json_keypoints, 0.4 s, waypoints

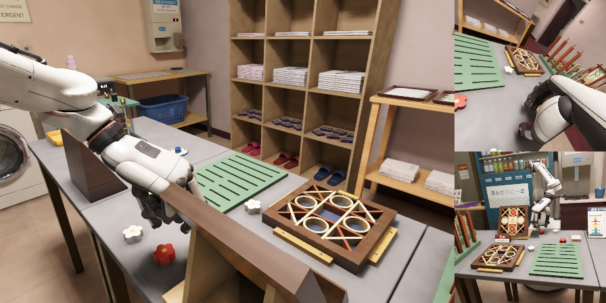R 464 72 73, 2 -1 -100, 64 -77 2, 42, tips 22 35 177, 34 97 179, 9 98 178, -14 57 94, -31 56 85. Base. Camera 237 -324 416, 64 65 -40, 71 -71 -2
{"arm": {"points": [461.4, 73.5, 193.3, 444.5, 95.8, 72.6, 483.7, 48.4, 74.1], "thumb": [21.7, 34.7, 176.5], "index": [34.2, 97.4, 178.5], "middle": [9.0, 97.7, 178.0], "ring": [-13.9, 57.4, 93.6], "little": [-30.5, 55.5, 84.8]}, "base": [0.0, 0.0, 0.000]}

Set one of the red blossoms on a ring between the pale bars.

{"arm": {"points": [433.8, 65.5, 172.9, 415.6, 89.8, 52.8, 451.9, 40.2, 53.0], "thumb": [21.9, 34.4, 177.2], "index": [34.2, 96.8, 178.5], "middle": [9.0, 97.2, 178.1], "ring": [-14.7, 57.4, 93.5], "little": [-30.3, 55.5, 84.9]}, "base": [0.1, 0.0, 0.000]}
